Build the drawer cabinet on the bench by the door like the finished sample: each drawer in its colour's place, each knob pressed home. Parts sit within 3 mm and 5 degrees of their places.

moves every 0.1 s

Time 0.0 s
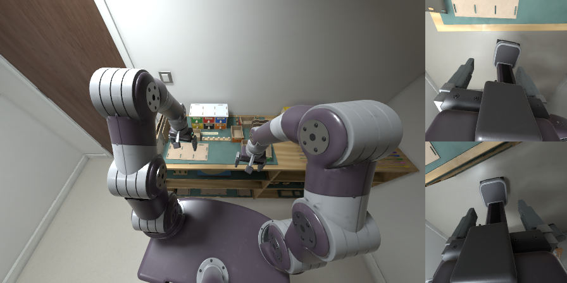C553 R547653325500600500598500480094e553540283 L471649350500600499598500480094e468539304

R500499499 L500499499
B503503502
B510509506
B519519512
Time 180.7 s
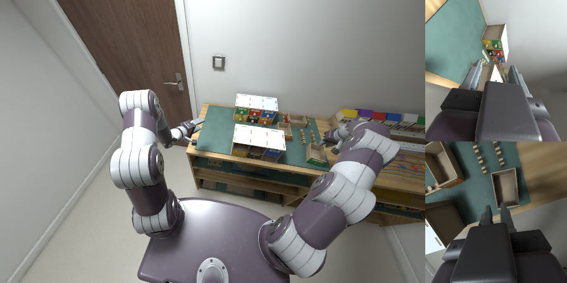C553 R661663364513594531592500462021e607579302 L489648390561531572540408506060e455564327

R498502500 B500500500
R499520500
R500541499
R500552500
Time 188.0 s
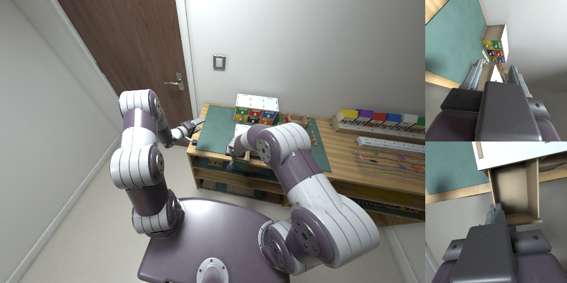C553 R537676355507594533598500480002e544565295 L490648390562531572539408506060e457564326

R507500530
R506500528
R506501526
R504501516
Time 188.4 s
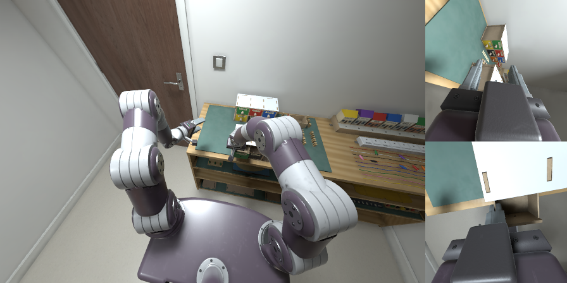C553 R539677367507594533598500480002e545568304 L490648390562531572539408506060e457564326

R502500505500500500516
hold
R501500499
hold
R500496499
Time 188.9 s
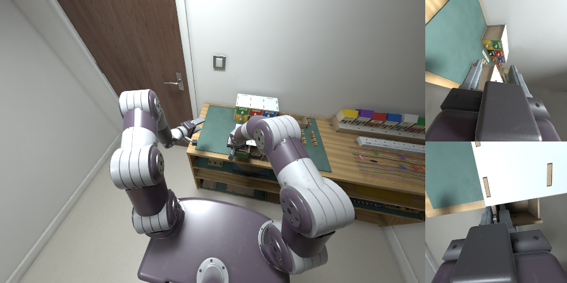C553 R539677367507594533598500480018e545568305 L490648390562531572539408506060e457564326

R500478497
R501462493
R507469480
R514488465
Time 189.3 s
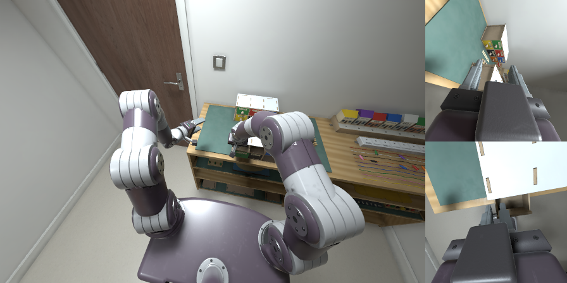C553 R540667364507594533598500480018e547560299 L490648389562531572539408506060e457564326

R518498458
R517502459
R510511473
R504521489
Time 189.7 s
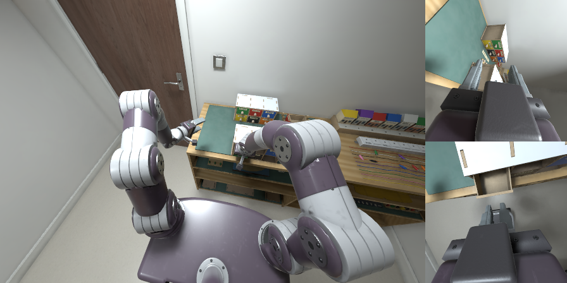C553 R546668349507594534598500480018e550557290 L490648390562531572539408506060e457564326

R501526498500500499500
R501526499
R500515499
hold
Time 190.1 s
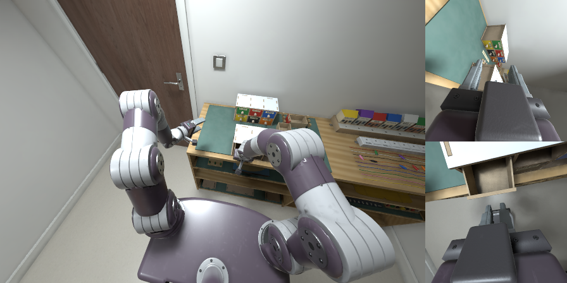C553 R546678349507594533598499480018e549565291 L490648390562531572539408506060e457564326

hold
hold
R502500508
R503500517
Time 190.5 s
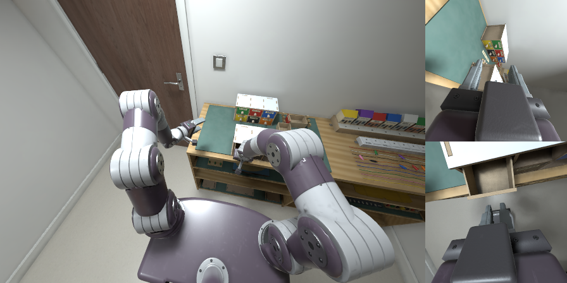C553 R546678350507594533598499480018e549565293 L490648390562531572539408506060e457564326

R505499522
R506499521
R506499520
R505498520
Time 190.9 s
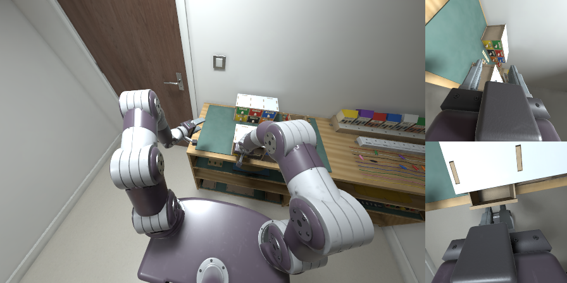C553 R548678359507594533598499480018e550566300 L490648390562531572539408506060e457564326

R504498517
R504499512
R502499506
R501498502
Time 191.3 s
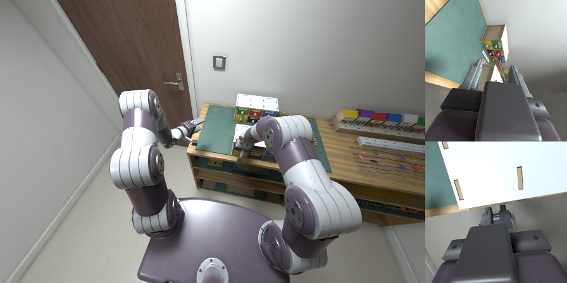C553 R550678365507594533598499480018e551567304 L490648390562531572539408506060e457564326

hold
hold
R499499495
R500499490
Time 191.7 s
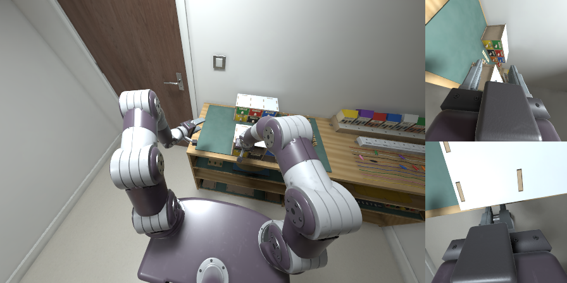C553 R550678365507594533598499480018e550567304 L490648390562531572539408506060e457564326

R507496486499501500500
R518491485497501498503
R533485486496502497500
R545480488496502497500
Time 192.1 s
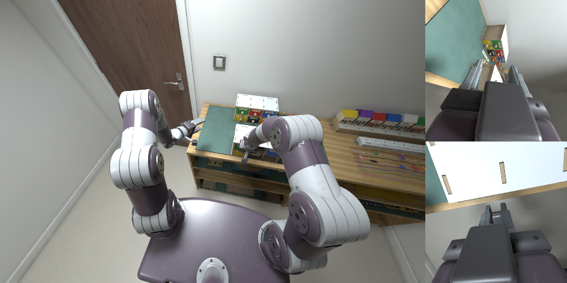C553 R557674359510595530598497479021e554563301 L490648390562531572539408506060e457564326

R551478490496502497500
R552478494496503497500
R554482500497503497500e525488502 Le500500499
R554486505498502498500
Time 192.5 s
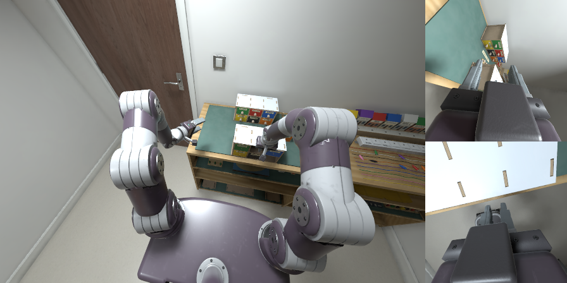C553 R578666357514596525597492475021e564556300 L490648390562531572539408506060e457565326

R555489509498501498500
R555492512
R555495514500501499500
R555497514
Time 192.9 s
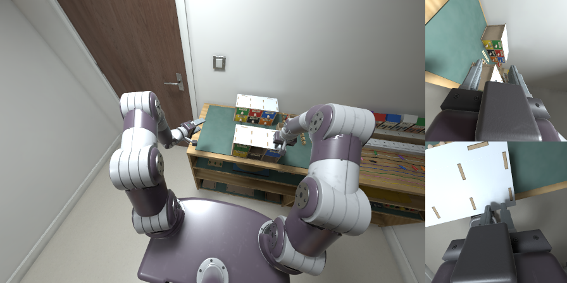C553 R601664362515596524596491475021e575558302 L490649390562531572539408506060e457565326

R554501514501500500500
R552506515501498501500
R551513515501498502500
R549520514502498503500
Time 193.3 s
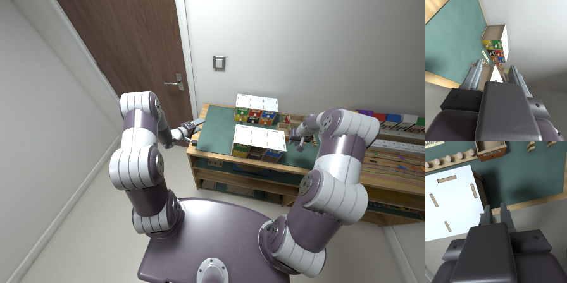C553 R623667368513596524597493476021e588567307 L489649390562531572539408506060e457565326

R547525514504498503500
R546527513505497502500
R544528512506497502500
R539527510507497502500
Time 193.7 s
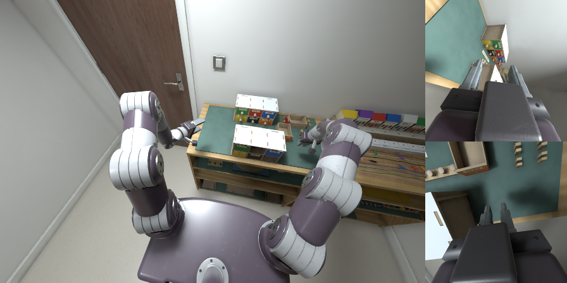C553 R642678374507595530598499479021e602585310 L489649389562531572539408506060e457565325

R525517506
hold
hold
R498498500501500499500
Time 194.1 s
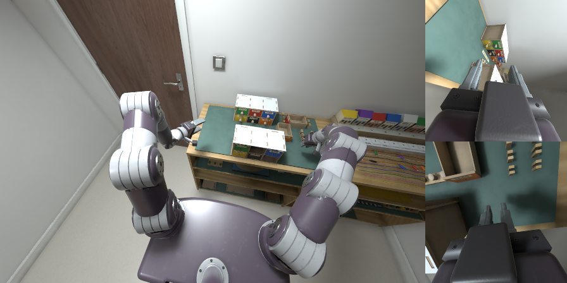C553 R648683375506594533598501481021e606593310 L489649389562531572539408506060e456565325

hold
B501500500
B508503500
B521508500
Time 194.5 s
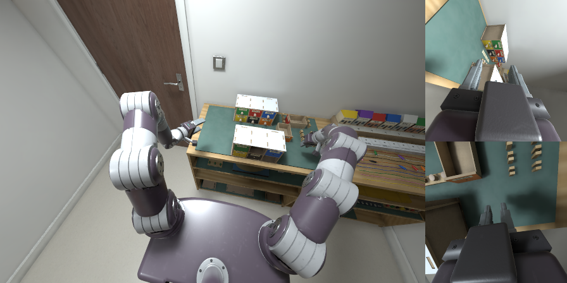C553 R648682376506594534598500481021e606593311 L489648390562531572539408506060e456565327

R499500501 B535512500
B546516500
B550517500
B547516500
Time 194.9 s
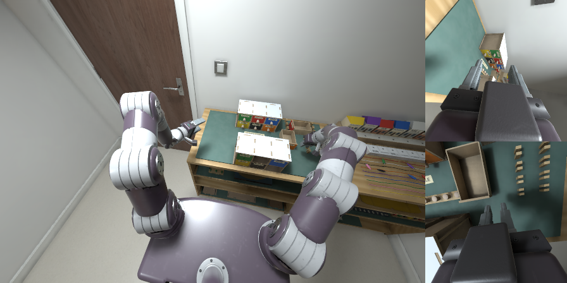C553 R648683376506594534598500481021e606593310 L489649390562532572539408507060e457565325

B539513500
B527509500
B511504500
hold
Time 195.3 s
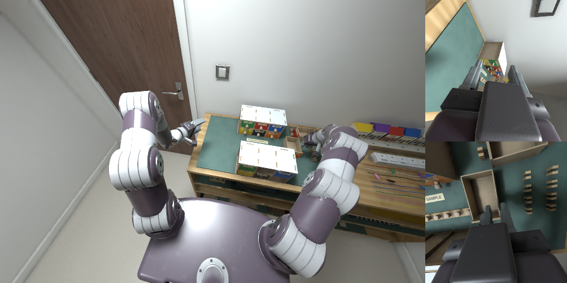C554 R648683374507594534598500481021e606592307 L489649388562532572539408507060e457565323

hold
hold
hold
hold
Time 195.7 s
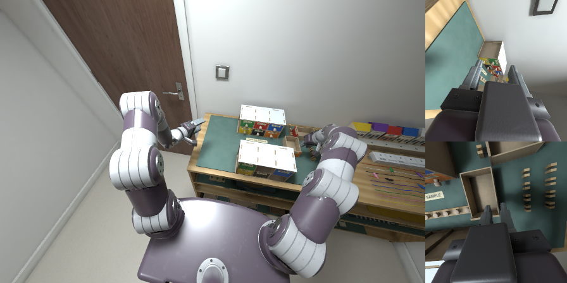C553 R648683376506594534598500481021e606593311 L489649390562531572539408506060e457565326

hold
hold
hold
hold
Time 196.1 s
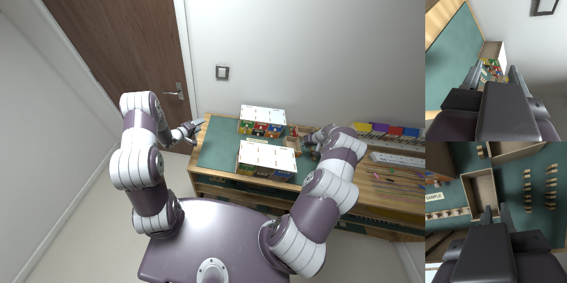C553 R648683375506594534598500481021e606592310 L489649389562531572539408506060e457565325

hold
R499507501 Le501502496
R499513501
R499510500
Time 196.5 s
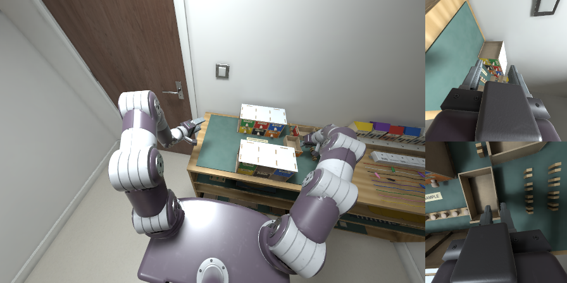C553 R648684376506594534598500481021e606594310 L489647389562532572539408507060e457564324

R500501500500500500500
hold
hold
hold
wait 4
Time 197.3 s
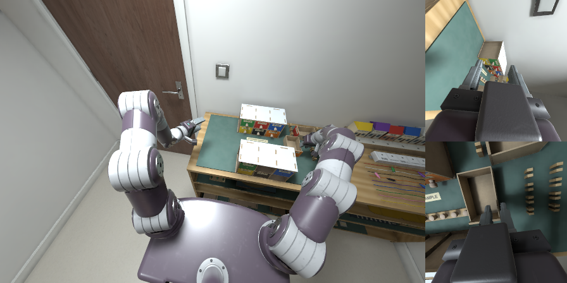C553 R648685376506594533598500481021e606595311 L489647389562531572539408506060e457564324

R499509495
R499520491
R500525495
R501522502
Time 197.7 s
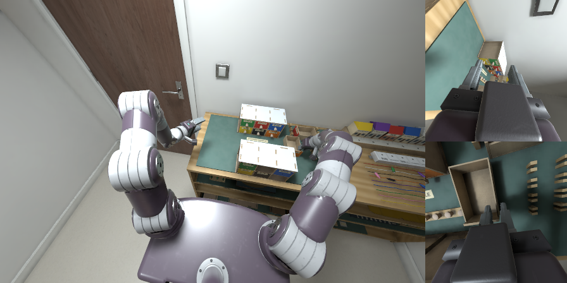C553 R648692374506594533598500481021e607599311 L489647389562531572539408506060e457564324

R501513503
hold
R499498499
R499498499501500500479
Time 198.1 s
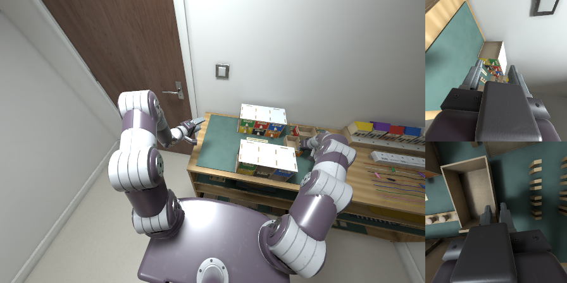C553 R649696375506594533598500481021e607603311 L489647389562531572539408506060e457564324

hold
R499499499500500500500
hold
hold
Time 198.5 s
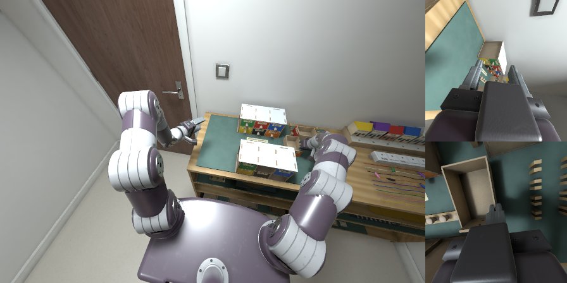C553 R649696375506594534598500481002e607603311 L489647389562531572539408506060e457564324

hold
R499494499
R499489498
R500486492498500500500
R499486483496501499500
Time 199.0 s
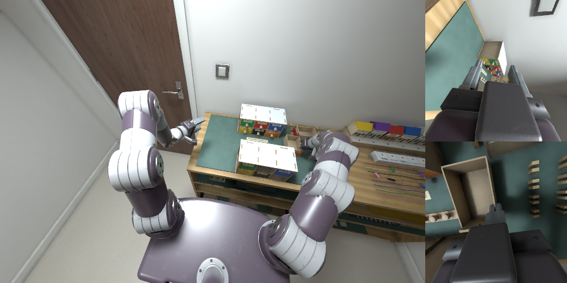C553 R649692374506594533598500481002e607599310 L489647389562531572539408506060e457564324

R497486468494502498500
R495487455492503497500
R493489448491503497500
R491490446491502498500
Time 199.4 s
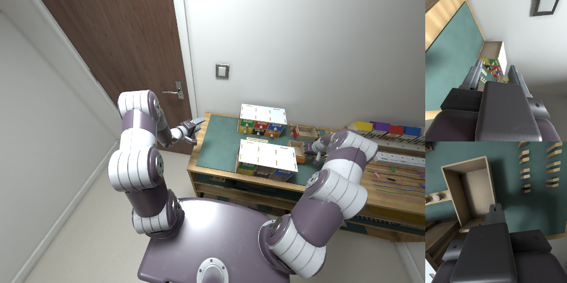C553 R647688358511597523597494478002e606585306 L489647389562531572539408506060e457564324

R489492444492503498500
R488493445494503498500
R486494446496503499500
R485495446497503500500
